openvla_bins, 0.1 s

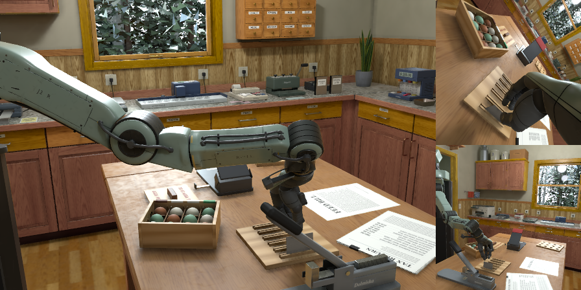R 186 189 1045, 29 92 27, -32 -17 93, 14, tips 20 38 148, 30 71 149, 8 72 149, -13 48 79. Base. Camera 574, -2 -96 -27

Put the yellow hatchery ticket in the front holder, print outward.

128 128 128 128 130 128 27 128 129 127 128 126 128 127 126 127 128 128 128 128 128 128
